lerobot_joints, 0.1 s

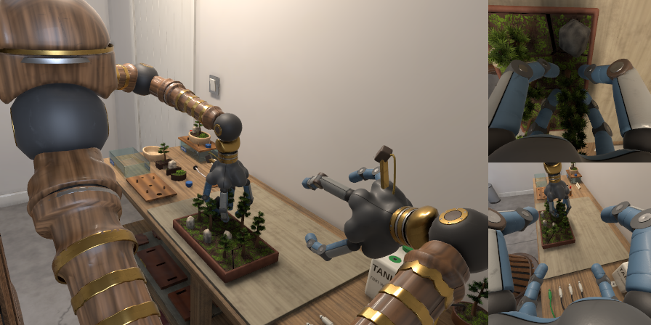R joints 97 56 -74 109 126 -85 73, 533 -394 336, 23 91 -34, 63 -41 -66, 132, tips 0 -76 179, 76 0 179, 0 76 179, -76 0 179. L joints 33 81 -103 114 73 -81 -51, 583 50 92, 5 1 -100, 70 72 5, 45, tips 0 33 179, 35 -1 180, 0 -32 179, -32 0 179. Torso joints 397. Base. Camera -12 -808 690, 56 74 -38, 81 -58 6
{"right_j1.pos": 96.5, "right_j2.pos": 56.3, "right_j3.pos": -73.5, "right_j4.pos": 109.2, "right_j5.pos": 126.1, "right_j6.pos": -84.6, "right_j7.pos": 72.7, "right_grip.pos": 68, "right_thumb_x.pos": 0.0, "right_thumb_y.pos": -75.8, "right_thumb_z.pos": 178.6, "right_index_x.pos": 75.9, "right_index_y.pos": 0.1, "right_index_z.pos": 178.8, "right_middle_x.pos": -0.1, "right_middle_y.pos": 75.8, "right_middle_z.pos": 178.7, "right_ring_x.pos": -75.9, "right_ring_y.pos": 0.0, "right_ring_z.pos": 179.1, "left_j1.pos": 33.1, "left_j2.pos": 81.2, "left_j3.pos": -103.4, "left_j4.pos": 113.7, "left_j5.pos": 73.0, "left_j6.pos": -81.5, "left_j7.pos": -51.0, "left_grip.pos": 23, "left_thumb_x.pos": 0.0, "left_thumb_y.pos": 32.7, "left_thumb_z.pos": 178.7, "left_index_x.pos": 35.1, "left_index_y.pos": -1.2, "left_index_z.pos": 179.6, "left_middle_x.pos": -0.1, "left_middle_y.pos": -32.3, "left_middle_z.pos": 178.7, "left_ring_x.pos": -32.3, "left_ring_y.pos": 0.1, "left_ring_z.pos": 178.6, "t1.pos": 397.5, "forward.pos": 0.0, "left.pos": 0.0, "turn_left.pos": 0.0}

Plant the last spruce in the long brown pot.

{"right_j1.pos": 96.5, "right_j2.pos": 56.3, "right_j3.pos": -73.5, "right_j4.pos": 109.2, "right_j5.pos": 126.1, "right_j6.pos": -84.6, "right_j7.pos": 72.7, "right_grip.pos": 68, "right_thumb_x.pos": 0.0, "right_thumb_y.pos": -75.5, "right_thumb_z.pos": 178.6, "right_index_x.pos": 76.3, "right_index_y.pos": 0.1, "right_index_z.pos": 178.8, "right_middle_x.pos": -0.1, "right_middle_y.pos": 76.2, "right_middle_z.pos": 178.7, "right_ring_x.pos": -76.3, "right_ring_y.pos": 0.0, "right_ring_z.pos": 179.1, "left_j1.pos": 33.1, "left_j2.pos": 81.3, "left_j3.pos": -103.4, "left_j4.pos": 113.7, "left_j5.pos": 73.0, "left_j6.pos": -81.4, "left_j7.pos": -51.0, "left_grip.pos": 23, "left_thumb_x.pos": 0.0, "left_thumb_y.pos": 32.4, "left_thumb_z.pos": 178.7, "left_index_x.pos": 32.1, "left_index_y.pos": -0.7, "left_index_z.pos": 179.0, "left_middle_x.pos": 0.3, "left_middle_y.pos": -32.7, "left_middle_z.pos": 178.0, "left_ring_x.pos": -32.5, "left_ring_y.pos": 0.1, "left_ring_z.pos": 178.6, "t1.pos": 397.2, "forward.pos": 0.2, "left.pos": 0.0, "turn_left.pos": 0.0}
